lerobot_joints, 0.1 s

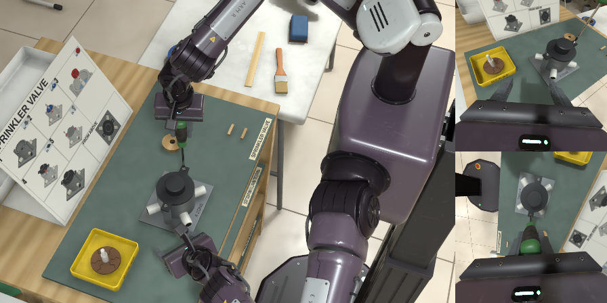R joints 124 2 -131 92 -51 32 -109, 494 -9 256, 1 -3 -100, 95 31 1, 29. L joints -27 76 -16 125 -7 -15 -124, 423 219 130, 63 -43 -65, -57 -82 0, 76. Torso joints 817. Base. Camera 91 801 1434, 19 -55 -81, -94 -35 1
{"right_j1.pos": 123.9, "right_j2.pos": 1.8, "right_j3.pos": -130.7, "right_j4.pos": 91.6, "right_j5.pos": -51.4, "right_j6.pos": 31.7, "right_j7.pos": -109.4, "right_grip.pos": 26, "left_j1.pos": -27.1, "left_j2.pos": 76.4, "left_j3.pos": -16.5, "left_j4.pos": 125.5, "left_j5.pos": -7.1, "left_j6.pos": -14.7, "left_j7.pos": -123.5, "left_grip.pos": 69, "t1.pos": 816.9, "forward.pos": 0.0, "left.pos": 0.0, "turn_left.pos": 0.0}

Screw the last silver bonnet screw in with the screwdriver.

{"right_j1.pos": 124.7, "right_j2.pos": 1.3, "right_j3.pos": -131.7, "right_j4.pos": 92.0, "right_j5.pos": -49.4, "right_j6.pos": 31.9, "right_j7.pos": -133.8, "right_grip.pos": 0, "left_j1.pos": -27.2, "left_j2.pos": 76.5, "left_j3.pos": -16.4, "left_j4.pos": 125.5, "left_j5.pos": -7.1, "left_j6.pos": -14.7, "left_j7.pos": -123.5, "left_grip.pos": 69, "t1.pos": 816.8, "forward.pos": -0.1, "left.pos": -0.1, "turn_left.pos": 0.0}
